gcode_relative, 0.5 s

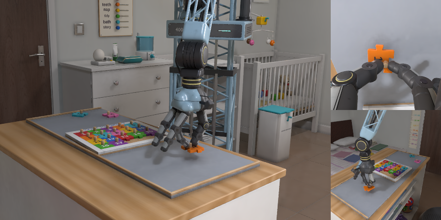R 746 148 74, 0 0 -100, 75 -67 0, 6, tips 0 -16 176, 30 112 167, 0 13 178, -30 110 168. Base. Camera 1973 451 480, -93 -29 -24, -30 95 1

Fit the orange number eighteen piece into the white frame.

G91 G1 X-37.0 Y-99.7 Z15.8 A0.1 B0.0 C-33.9 S0.0
M100 (index) 0.0 -7.6 4.0
M100 (ring) 0.0 -6.4 3.6
